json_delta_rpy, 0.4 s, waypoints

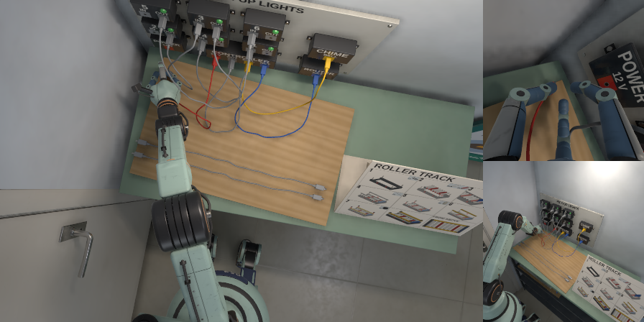R 669 312 928, 78 35 -52, 55 -79 28, 26, tips 0 -21 147, 18 11 147, -18 11 147. Base. Camera 347 27 2015, 8 -1 -100, 17 -98 2

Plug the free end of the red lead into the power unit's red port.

{"arm": {"position": {"x": -1.7, "y": 5.1, "z": -15.8}, "rotation": {"roll": -8.8, "pitch": -1.3, "yaw": 5.5}, "thumb": {"thumb_x": 0.0, "thumb_y": -0.1, "thumb_z": 0.0}, "index": {"index_x": -0.1, "index_y": 0.1, "index_z": -0.1}, "middle": {"middle_x": -0.1, "middle_y": 0.2, "middle_z": 0.0}}, "base": {"forward": 0.1, "left": 0.0, "turn_left": 0.0}}
